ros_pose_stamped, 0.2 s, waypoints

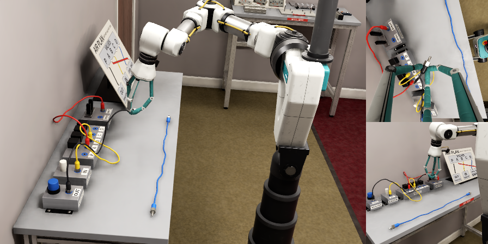R 541 -149 160, 23 -4 -97, -63 75 -18, 8, tips 0 -19 199, 5 3 198, -4 4 198. Base. Camera 284 1251 894, 5 -88 -47, -99 -9 7
pose: {position: {x: 0.5411, y: -0.1486, z: 0.1596}, orientation: {x: -0.348, y: 0.930, z: -0.060, w: 0.101}}
gripper: {position: 0.0077}
thumb: {thumb_x: 0.0000, thumb_y: -0.0193, thumb_z: 0.1986}
index: {index_x: 0.0047, index_y: 0.0034, index_z: 0.1982}
middle: {middle_x: -0.0041, middle_y: 0.0038, middle_z: 0.1978}
base: {forward: 0.0000, left: 0.0000, turn_left: 0.000}

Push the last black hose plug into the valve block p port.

pose: {position: {x: 0.5886, y: -0.0803, z: 0.1623}, orientation: {x: -0.236, y: 0.947, z: -0.031, w: 0.217}}
gripper: {position: 0.0046}
thumb: {thumb_x: 0.0000, thumb_y: -0.0096, thumb_z: 0.1959}
index: {index_x: -0.0083, index_y: -0.0056, index_z: 0.1922}
middle: {middle_x: 0.0069, middle_y: -0.0042, middle_z: 0.1928}
base: {forward: 0.0001, left: -0.0001, turn_left: 0.000}
